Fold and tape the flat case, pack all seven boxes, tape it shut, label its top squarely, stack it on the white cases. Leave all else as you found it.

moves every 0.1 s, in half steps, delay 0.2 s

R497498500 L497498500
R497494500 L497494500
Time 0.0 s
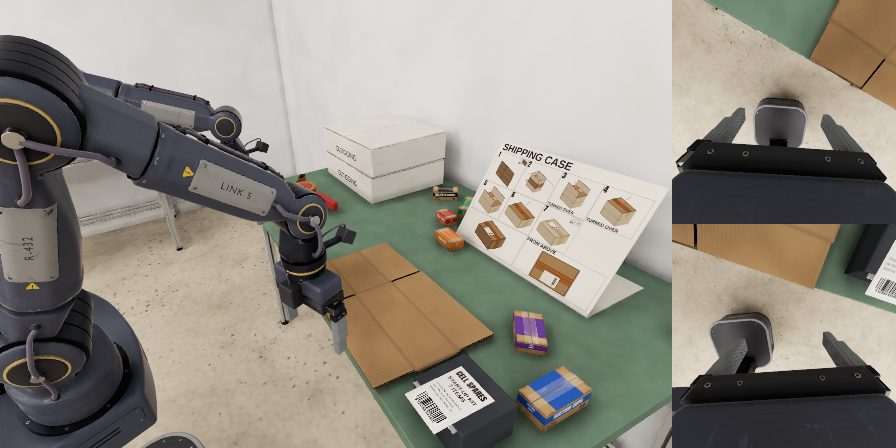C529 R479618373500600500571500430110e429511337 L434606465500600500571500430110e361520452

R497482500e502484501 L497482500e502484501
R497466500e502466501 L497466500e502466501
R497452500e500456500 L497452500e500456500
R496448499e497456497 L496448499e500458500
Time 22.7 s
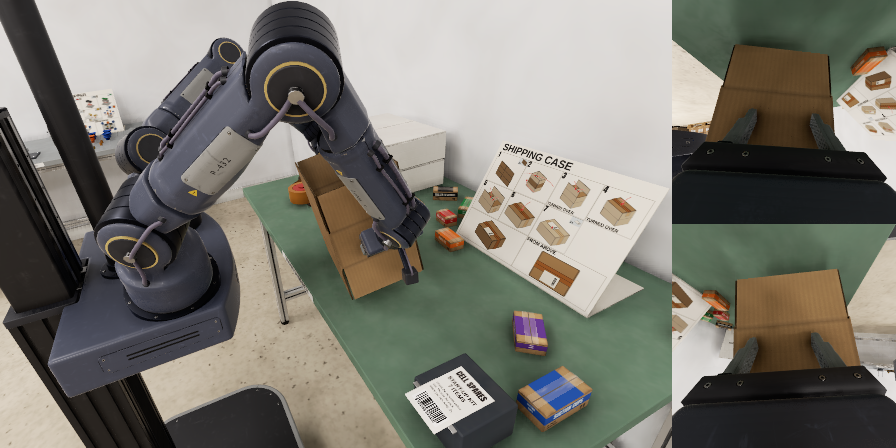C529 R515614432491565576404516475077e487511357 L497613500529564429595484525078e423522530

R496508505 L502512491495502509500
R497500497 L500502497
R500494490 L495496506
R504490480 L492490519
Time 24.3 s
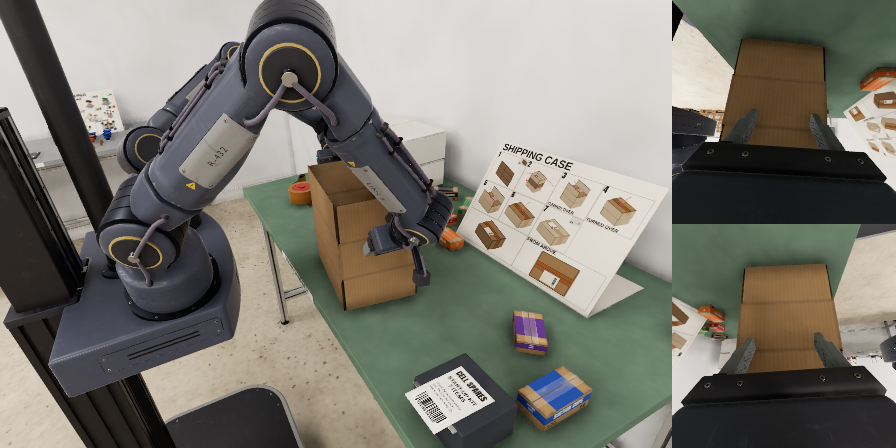C529 R516608424482568572404505471093e484506359 L496610505518566427597500524070e426522528

R498386496482464465500 L471418494507500501500
R499388494483462468500 L475434495504500501500
R501386496481460469500 L484454497503500503500
R501384496480458471500 L491476498
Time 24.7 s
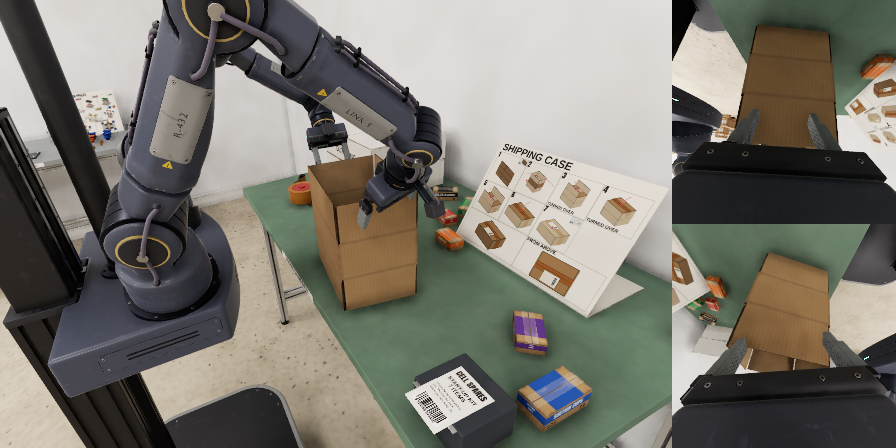C529 R516585423486580558418524447110e468491361 L490593504518569430597500524071e418509523

R496386499480458473500 L496492499
R483396514481458476500
R466412534479458478500
R446448559479458478500
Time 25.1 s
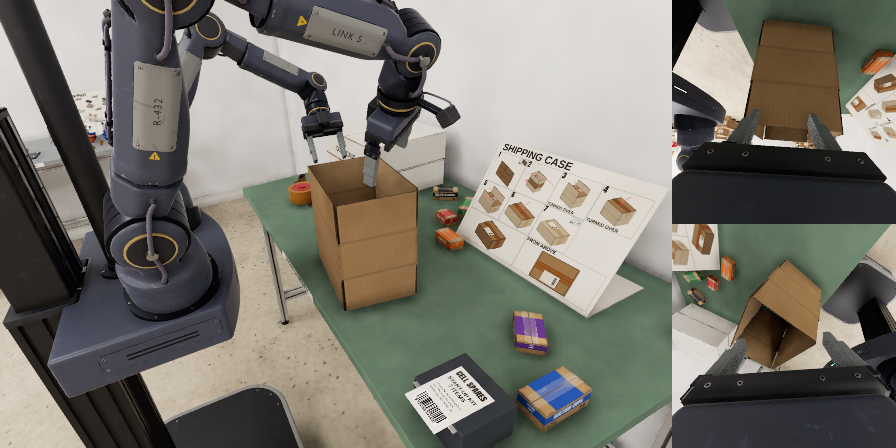C529 R516560423489590542445530422110e456486361 L488587504517571431597501524071e415505521

R434492573480456481500
R442544561479456485500
R461582541479456485500
R478608518477454487500
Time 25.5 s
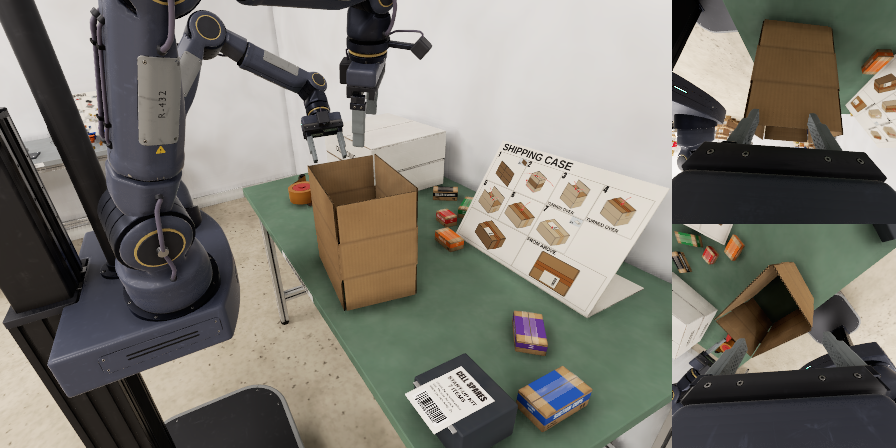C529 R506549434494597524477522405110e454484366 L488587504517571431597501524071e415505521

R492610501478456489500
R498592493482462493500
R501564493488474495500
R499534494493486496500
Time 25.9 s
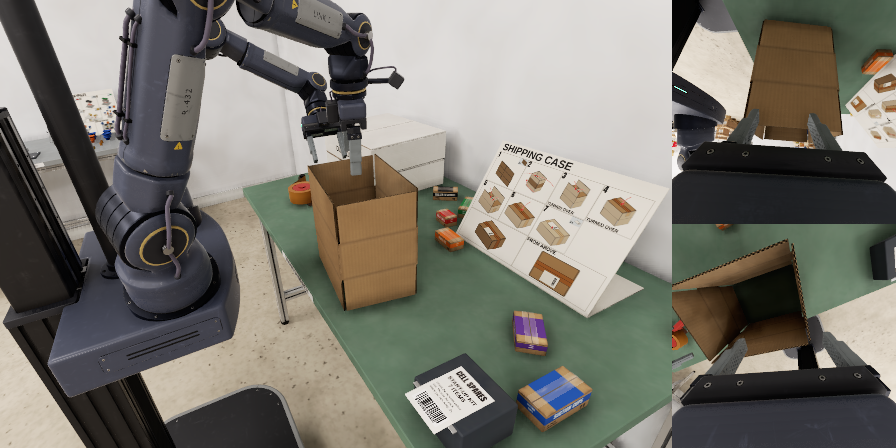C529 R501570439498600506511506401110e460486375 L488587504517571431597501524071e415505521

hold
R498500499
hold
hold
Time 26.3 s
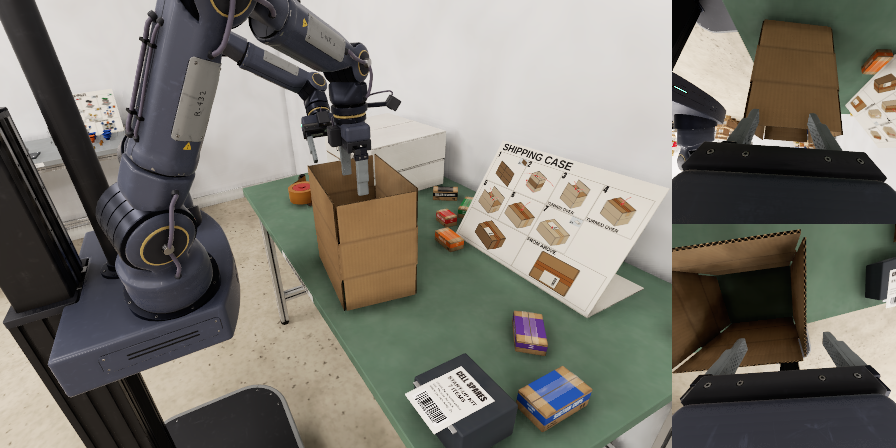C529 R502579439500600499524499403110e463487379 L488587504517571431597501524071e415505521

hold
R502522504500496500500 L498504483501498498500
R505544509500494500500 L500510469501494498500
R501550514500494500500 L504510464
R495542519 L507508467
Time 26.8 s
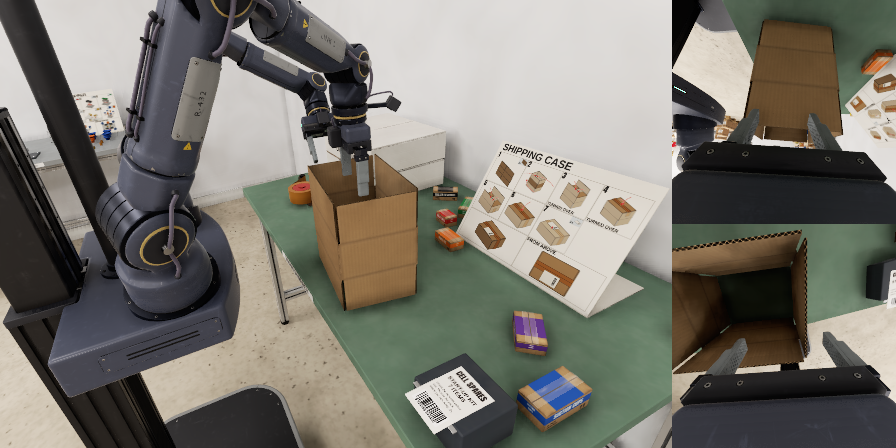C529 R502581439500600500525500403110e464488380 L488587503518571431597500525071e415504521

R491522524 L507504467
R489508529 L508500465
R486504535 L509502458
R488506537e514512524 L511508452
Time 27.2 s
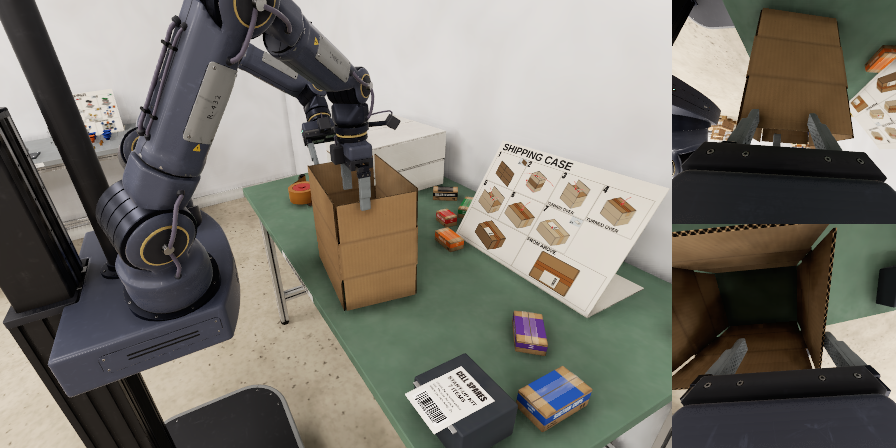C529 R502590443500600499527499404110e468491385 L489590496519571432596500527071e415503519

R487514538 L513518446
R487518538 L515526445
R487526538 L512532451
R488530534 L509536461
